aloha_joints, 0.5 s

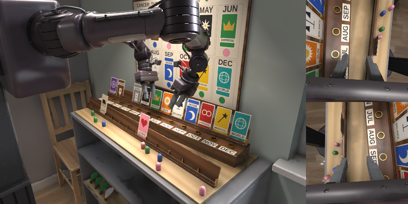R joints 102 58 -116 90 -67 31 -145, 487 -268 1083, -12 42 -90, 99 0 -14, 40. L joints 93 7 -108 69 -56 29 -111, 509 -93 1073, -19 -41 -89, -98 5 19, 37. Torso joints 891. Base. Camera -185 -823 1428, 65 67 -36, 71 -71 -2
[1.627, 0.121, -1.879, 1.212, -0.978, 0.509, -1.935, 0.34, 1.783, 1.009, -2.019, 1.563, -1.167, 0.549, -2.522, 0.36, 0.891, 0.000, 0.000, 0.000]

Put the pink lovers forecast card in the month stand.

[1.534, 0.062, -1.858, 1.297, -0.947, 0.423, -1.842, 0.34, 1.808, 1.194, -2.052, 1.689, -1.237, 0.517, -2.611, 0.36, 0.891, 0.000, 0.000, 0.000]
